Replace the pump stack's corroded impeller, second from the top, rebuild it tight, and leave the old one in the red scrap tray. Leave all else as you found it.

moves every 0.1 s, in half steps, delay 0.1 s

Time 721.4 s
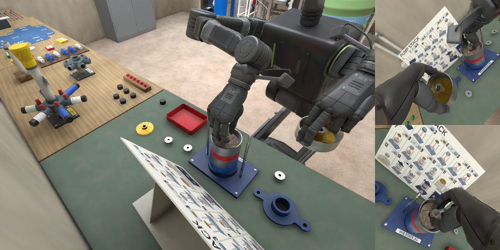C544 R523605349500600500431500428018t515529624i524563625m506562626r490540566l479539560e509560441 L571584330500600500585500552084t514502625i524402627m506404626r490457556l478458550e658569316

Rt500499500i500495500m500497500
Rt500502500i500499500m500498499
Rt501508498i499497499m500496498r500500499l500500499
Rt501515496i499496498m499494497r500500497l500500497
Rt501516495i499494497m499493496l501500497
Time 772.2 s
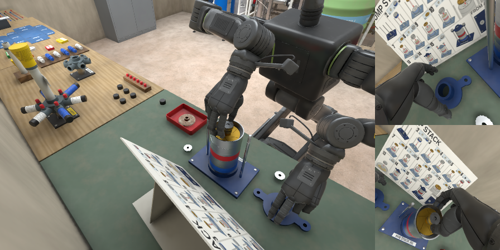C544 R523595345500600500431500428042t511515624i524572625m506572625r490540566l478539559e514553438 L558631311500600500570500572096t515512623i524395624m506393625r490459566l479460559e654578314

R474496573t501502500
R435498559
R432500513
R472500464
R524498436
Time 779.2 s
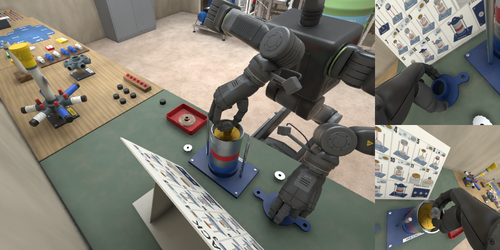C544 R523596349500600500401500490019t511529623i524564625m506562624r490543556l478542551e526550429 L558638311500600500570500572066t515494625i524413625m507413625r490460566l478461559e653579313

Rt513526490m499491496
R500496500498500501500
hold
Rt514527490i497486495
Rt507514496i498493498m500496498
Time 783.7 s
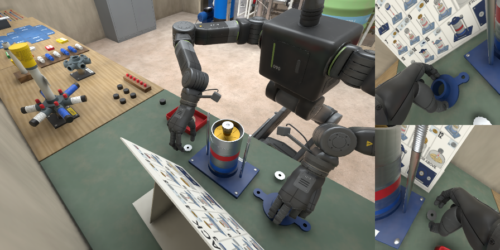C544 R493636369512599488431500428044t515517624i523576625m506576625r490540566l478539560e493579471 L558638311500600500570500572066t515494625i524413625m507413625r490460566l478461559e653579313

Lt500497500i500503500m500503500
Lt500495500i500505500m500505500
Li500505500
Lt500496500i500505500m500505500
Lt500496500i500505500m500505500
Lt500496500i500505500m500505500
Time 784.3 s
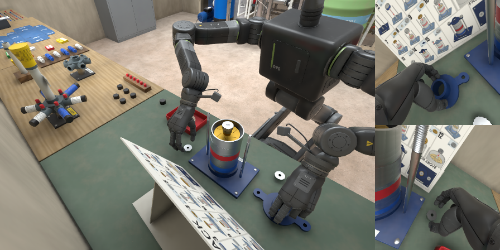C544 R493636369512599488431500428044t515517624i523576625m506576625r490540566l478539560e493579471 L558638311500600500570500572056t515489625i524418625m507418625r490460566l478461559e653579313

Lt500496500i500505500m500505500
Lt500496500i500505500m500505500
Lt500501500i500505500m500505500
Li500499500m500505500
Lt500493499i500502499m500502499
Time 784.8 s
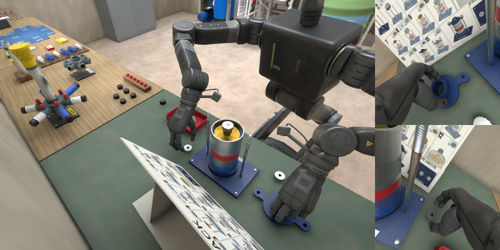C544 R493636369512599488431500428044t515517624i523576625m506576625r490540566l478539560e493579471 L558638311500600500570500572046t515486625i524425626m507426625r490460566l478461559e653579313

Lt501481497i499508498m499507497r500500497l501499498
Lt502472494i499513498m499512496
Lt502471494i499514498m499513496r500500497l501499497
L501494502t502471493i498515497m500514496r500500497
L501482502i498516497m500514496r500500497l500500498
L501466502r500500497l500500498
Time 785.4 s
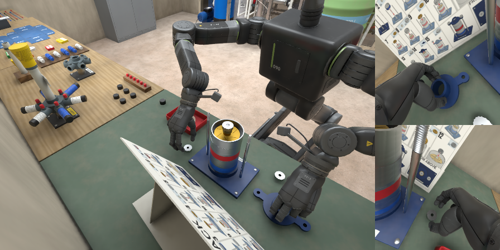C544 R493636369512599488431500428044t515517624i523576625m506576625r490540566l478539560e493579471 L558638311500600500570500572042t515483624i524426625m506427625r490460562l479460556e653579313

L499436503r500500497l500500498
L500414504e501474502
L498396505r500499497l500499498
R502498504 L496392506
L496384506
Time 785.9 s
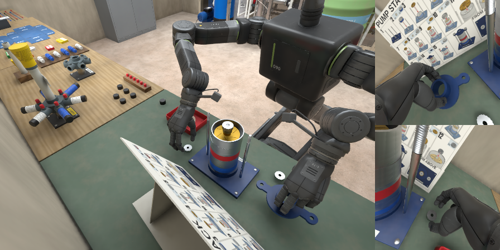C544 R493636369512599488431500428044t515517624i523576625m506576625r490540566l478539560e493578471 L558624311500600500570500572041t515483625i524426626m506427625r490460559l479460553e654575314

L495378509r499499499l500499498
L494372511
L489372515e467450503
L477384529r500499499e455440506
L459398547
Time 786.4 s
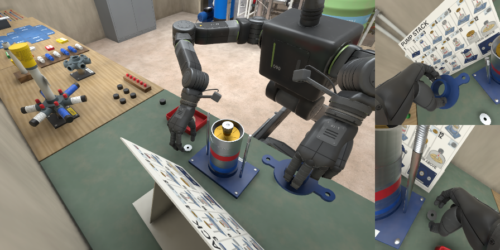C544 R493636369512599488431500428044t515517624i523576625m506576625r490540566l478539560e493578471 L556596313500600500570500572041t515483625i524426626m506427625r490458557l478458551e649567314

L439428568
L425456580
L420480589e404454518
L419490592500498500500e400454526
L418494590e401458532
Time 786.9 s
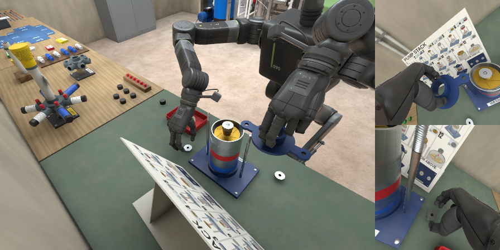C544 R493636369512599488431500428044t515517624i523576625m506576625r490540566l478539560e493578471 L542581328500600500570500572041t515483625i524426626m506427625r490458556l478458551e630553317

L423496586e404468535
L434508572e420482531
L452520556e440494522
L474530532e467504509
L491528515
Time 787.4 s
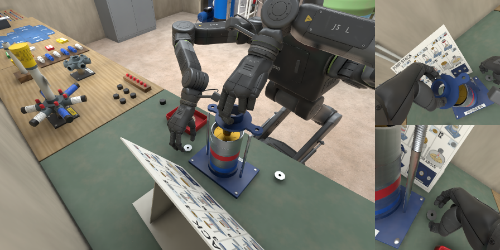C544 R493636369512599488431500428044t515517624i523576625m506576625r490540566l478539560e493578471 L524583347501600500569500572041t515483625i524426626m506427625r490458556l478458551e609547324

L501518502
hold
L503496501
hold
hold
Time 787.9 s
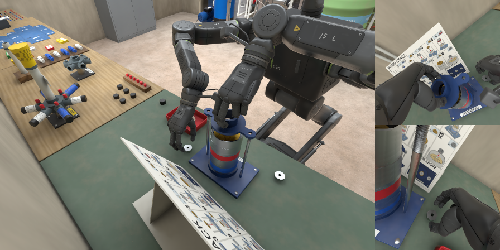C544 R493636369512599488431500428044t515517624i523576625m506576625r490540566l478539560e493578471 L523588348500600500569500572041t515483625i524426626m506427625r490458556l478458551e607548324

hold
L503494501501500502500
L503494501502498504500
L503494501
L503496501500498504500
L503502501
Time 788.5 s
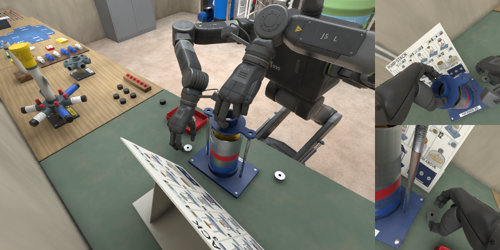C544 R493636369512599488431500428044t515517624i523576625m506576625r490540566l478539560e493578471 L523588348499600500568501573041t515483625i524426626m506427625r490458556l478458551e607548323

L503510501
L501518502
L501520502
L501518502
L503514501
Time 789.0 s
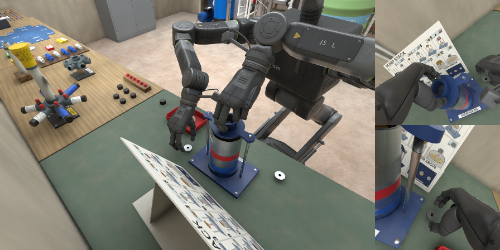C544 R493636369512599488431500428044t515517624i523576625m506576625r490540566l478539560e493578471 L523592348497600500568502573041t515483625i524426626m506427625r490458556l478458551e608550322

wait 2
L502496504
Lt503471492i498516496m500512496r500499500
hold
L501496502
L501498502t502478495i498512497m500510497
Lt501492499i499504499m500503499
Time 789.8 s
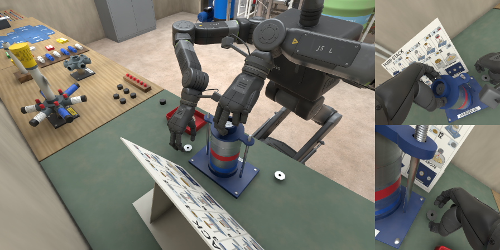C544 R493636369512599488431500428044t515517624i523576625m506576625r490540566l478539560e493578471 L523594348497600500568502573041t515483624i524426626m506427625r490457556l478458551e607551322

L501496502t500501500i500499500m500499500
Lt500501500i500499500m500499500
Lt500501500i500498500m500498500
Lt500501500i500498500m500498500
L503496501t500504500i500495500m500494500r500501501l500501501
L503486501t500509500i500491500m500490500r500500503
L503470501t500506500r500501504l500501504
L509450501t500502500r500503505l501501504
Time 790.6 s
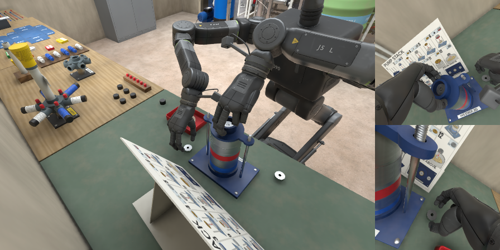C544 R493636369512599488431500428044t515517624i523576625m506576625r490540566l478539560e493578471 L523593348497600500568502573055t515490624i524419626m506420625r490457557l478459551e608551322

L521440498500502500500r500502506l501501506e521476504
L546450490503506501500
L570474482503510503500r500499503l500500503
L595500474505514502500r500500502l500500502
L607516471506516504500
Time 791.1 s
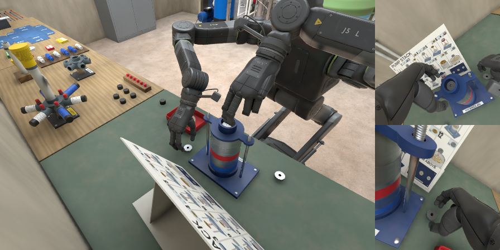C544 R493636369512599488431500428044t515517624i523576625m506576625r490540566l478539560e493579471 L530583346496600502571501571062t515492624i524415625m506415625r490459565l479461558e616549321

L605540472508518503500
L594564477508520503500
L572586481507520501500e608570488
L553598487505518502500
L544608491505518502500
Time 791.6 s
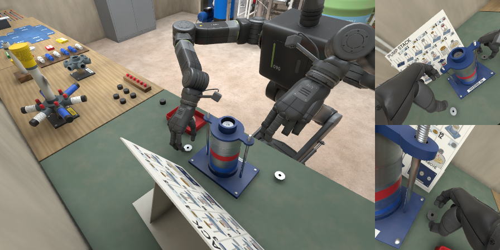C544 R493636369512599488431500428044t515517624i523576625m506576625r490540566l478539560e493579471 L553595340494599508580500559062t515492624i524415625m506415625r490460566l478461559e645564314

L538610493506516504500
L536606492506516504500
L534602493505514502500
L528594495503512503500
L518584497503508503500
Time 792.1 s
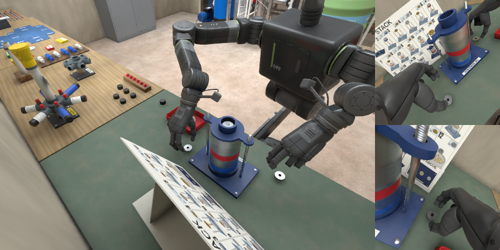C544 R493636369512599488431500428044t515517624i523576625m506576625r490540566l478539560e493578471 L563621337493599514588500547062t515492624i524415625m506415625r490460566l478461559e663579316

L511564500
L504544500500502500500
L501520502
hold
L501498502
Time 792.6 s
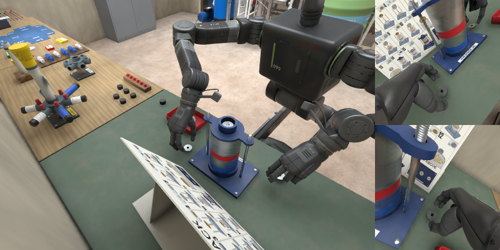C544 R493636369512599488431500428044t515517624i523576625m506576625r490540566l478539560e493578471 L565636337492598515590500544062t515492624i524415625m506415625r490460566l478461559e668583318

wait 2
Lt500495500i500505500m500505500
hold
Lt500495500i500505500m500505500
Lt500496500i500505500m500505500
Lt500496500
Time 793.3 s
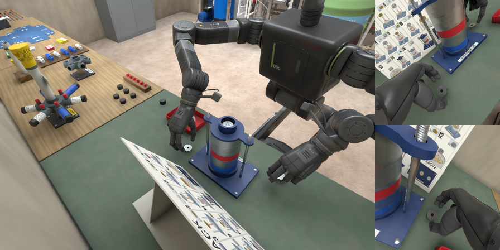C544 R493636369512599488431500428044t515517624i523576625m506576625r490540566l478539560e493578471 L566636337492598515590500544053t515487624i524419625m506420625r490460566l478461559e668583318

Lt501500500i500501500m500501500
Lt501493499i500504499m500504499r500500499
Lt500499500i500501500m500501500r500500501
R501504502 L501504502t500493499i500504499m500504499r500500499
R503516501 L503514501t499501500i500499500m500499500r500500501
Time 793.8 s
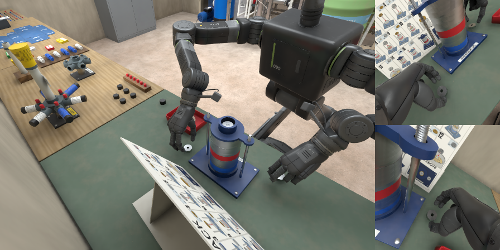C544 R493636369512599488431500428044t515517624i523576625m506576625r490540566l478539560e493578471 L565636337492598515590500544042t516482624i524425625m506425625r490460566l478461559e668583318

R503526501 L505522502t500501500
R503526501 L505524502m500498501
R502520504 L503518503
L501508502
hold
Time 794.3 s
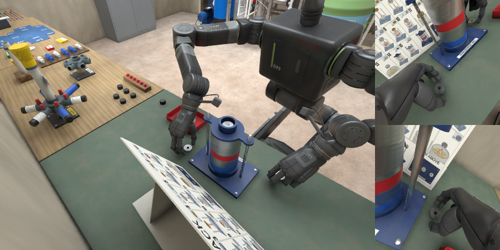C544 R493641369512599488431500428044t515517624i523576625m506576625r490540566l478539560e493581470 L566641337492598515590500544043t515482624i524424625m506424625r490460566l478461559e668583318

R501498502m500500501
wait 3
Rt500505500i500496500m500495500 Lt500495500i500504500m500505500
hold
Ri500496500m500495500 Li500504500m500505500
Rt500503500i500496500m500495500 Lt500497500i500504500m500505500
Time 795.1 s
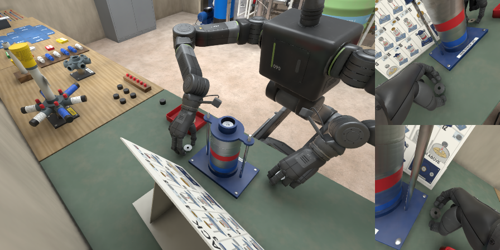C544 R493641369512599488431500428037t515521624i523573625m506573625r490540566l478539560e493581470 L566641337492599515590500544037t515479624i524427625m506427625r490460566l478461559e668583318

Rt500503500m500495500 Lt500497500i500504500m500505500
Rt500503500i500496500m500495500 Lt500497500i500504500m500505500
Rt500503500i500496500m500495500 Lt500497500i500504500m500505500
Rt500503500m500495500 Lt500497500i500504500m500505500
Rt500503500i500496500m500495500 Lt500496500i500504500m500505500
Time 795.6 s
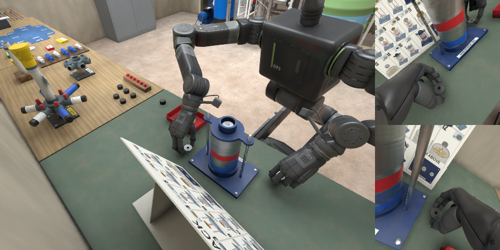C544 R493641368512599488431500428027t515525624i523567625m506566625r490540566l478539560e493581470 L566641337492599515590500544027t515475624i524433625m506434625r490460566l478461559e668583318

Rt500499500i500496500m500501500 Lt500501500i500504500m500500499
Rm500501500 Li500504500m500499500
Rt500508498i500498499m500496498r500500499l500501499 Lt500494499i500501500m500503499r500500499
Rt501518495i499495498m500492497r500500497l501501498 Lt501484497i499503499m500508498r500500497l501500498
Rt502525493i499492497m499489496l501501497 Lt501481495i499505498m500509497
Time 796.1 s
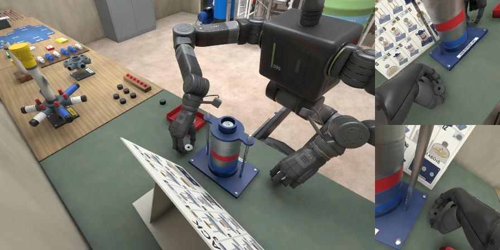C544 R493642369512599488431500428024t515525624i524564625m506564625r490540566l478539559e493582470 L566641337492598515590500544025t515476624i524437625m506435625r490460566l478461559e668583318

R501492502t502519495i499492498m499492497r500500497 L501492502i499506498r500500497l501500497
R501480502t502514497i499493498m500493498r500500497l501500498 L501478502i499508498m499510497r500500497
R501460502r500500497l500500498 L497456503t501484495m499511496r500500497l500500498
R503440501498498501500r500500497l500500498 L493434503t501483496r500500497l500500498
R506426500500494500500r500501497l500500498 L486418502t501481495r500500497l500500498
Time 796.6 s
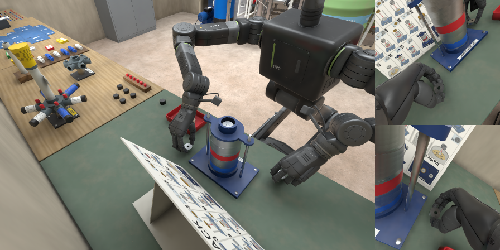C544 R493639368512599488431500428021t515528624i524565625m506563625r490540561l479540555e493580471 L566638337492598515590500544021t516473624i524437625m506436626r490460562l479461556e668583318

R510420498499490498500 L477412501t501479494i498509497m500512495l500499498
R513410495499486498500t502516495i498492498m499492497r500501498l500501498 L467404503t501477493i498510497m500513495r500499497l500499498e458468482
R517400493500484500500t502519494i498491497m499491496r500501498l500501498 L458396504l500499498e445460481
R520386492500482500500t502521493i498489497m499490496 L454386504l500499498e439454482
R521384494500480500500r500501499l500501499e507470495 L454386504m499513494r499499499e436452487
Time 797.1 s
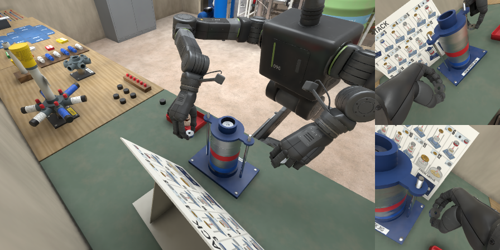C544 R496619367514598489437500422021t515528624i523565625m506563625r490541558l478541552e494570471 L560616337492599515590500544021t516472624i523437625m507436626r490459558l479459553e661577316

R519386494500480500500r500501499l500501499e511454491 L453388502e435450490
R519394494500480500500 L453394502e438450495
R528402489500482500500 L447406502r500499499e433450499
R543422483500482500500 L437426504e430450503
R548452480500484500500 L432456504
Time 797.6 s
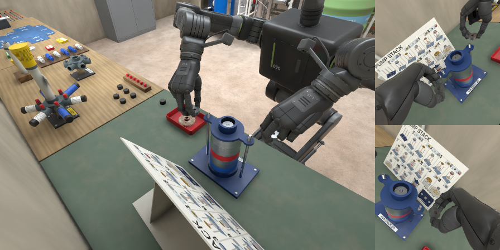C544 R501592365515598491451500413020t516529624i523565625m505562625r490542556l478542551e497559468 L548590336492599515590500544021t516472624i523437625m506437625r490458557l478459551e645565314

R546478481498486501500 L438484502
R534504488 L458510502
R519518494 L479524502
R506518500 L495522504
R503512503
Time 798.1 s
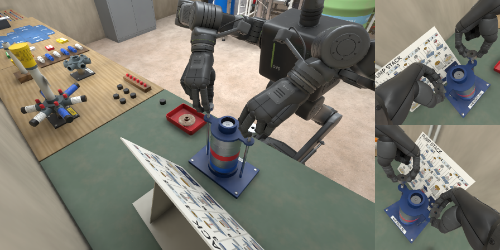C544 R510588361516598492459500409020t516529624i523565625m505562625r490542556l478542551e499557463 L535587336493599515590500544021t516472624i523437625m506437625r490458556l478459551e633560314

Rt501520494r499501499
hold
hold
R497496503 L499498503
R495498504 L500500504
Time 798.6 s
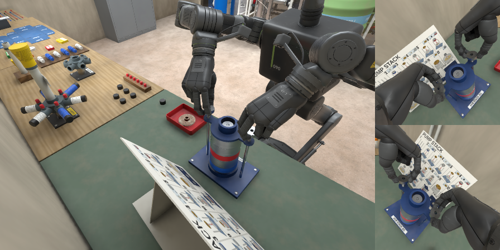C544 R511590361516598492459500409020t515528624i523565625m505562625r490543556l478542551e499558463 L535589337492599515590500544021t516472624i523437625m506437625r490458556l478459551e634561314

R497504503 L500506504
R499512503 L502512504
R501518502 L501516502
R502518504 L501516502
R500512504 L500512504
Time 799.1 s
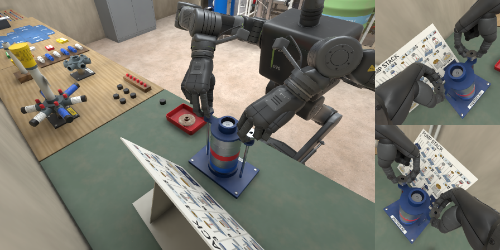C544 R510592361516598492459499409020t515528624i523565625m505562625r489543556l478542551e498559464 L535592337492599515590500544021t516472624i523437625m506437625r490458556l478459551e634562314

R500504504
Ri499489496m501492497
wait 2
R499498503t500510497i499494498m500496498 L501498502t500488497i499505499m500506498
Rt499500500i499500500m499500500 L501496502t500499500i500500501m500501500
Rt499499500i499501500m499501500 Lt500501500i500499500m500499500
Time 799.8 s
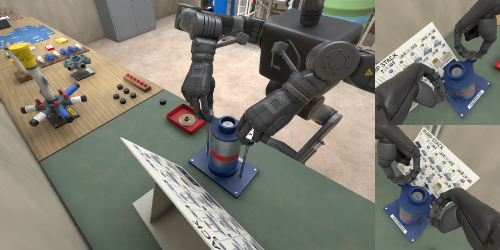C544 R510594361516598492459500409021t516528624i524565625m506562625r489543556l478542551e498560464 L535593337492599515590500544021t516473625i523437625m506436625r490458556l478459551e634563313

Rt499499500i500502500m499502500 Lt500501500i500499500m500499500
Rt500499500i500502500m500502500 Lt500502499i500498499m500498499
R502496506t500498500i500503500m500503500 L503498503t500502500i500497500m500497500
R508498514t500494499i500505500m500507500r500499504l501498502 L513498505t500506500i500493500m500493500r500500503l500501502
R510498524t500496500m500507500l501498503 L521500513t500504500r500501504l501502505
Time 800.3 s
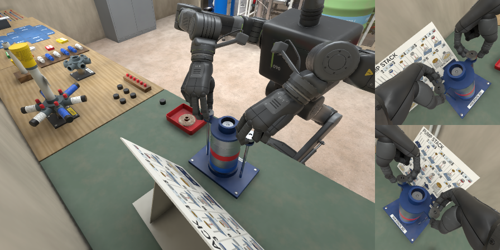C544 R510594361516598493459500409027t515525624i524568625m506565625r489543556l478542551e498560464 L535593337492599515590500544028t516477624i523433625m506433625r490458556l478459551e634563313

R491498532r500498507l501498506 L512498530t500502500r500503504
R470498527m501502500 L492498544i500499500r500501505l500501502
R461500499r500500504 L466498527t500499500i500501499l500500502
R475498465i499494500r500500502l500500502 L454498493r500500504e463488504
R521498446r500500502l500500502 L478498446m501503499r500500502
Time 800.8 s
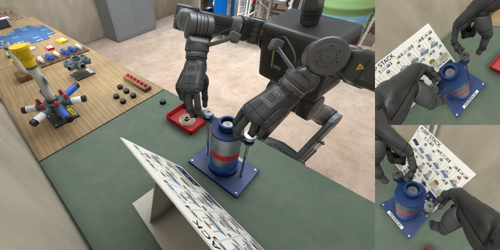C544 R505594364516598492459499409036t515521624i524573625m506572625r490541563l479539557e496561468 L533593342492599515590500544037t515479625i524427625m506427626r490459563l478461556e632562314

R564498455i500499500 L520498427r500500502l500500502
R574498496i500501500 L555498449
R553498530t505505500i500501500r500499501 L563498490t492492499r500500501
R486500555500500500500 L525500550l501500501
R431498554 L476498585t499499499
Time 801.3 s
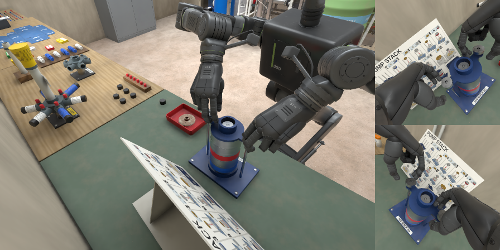C544 R516594360515599493459500409036t515521624i524572625m506572625r490540566l478539559e499559462 L540594332492598516590500544036t515479624i524427625m507428625r490460566l478461559e639565313

R420498515m499497500 L442496560t501500500i500502500e433476506
R453500474 L443498513t501501500i500507500m500501500e452486504
R519496447e520490442 L480496452i500502500e499504498
R567498451 L525498425e541518494
R577496492 L559498448
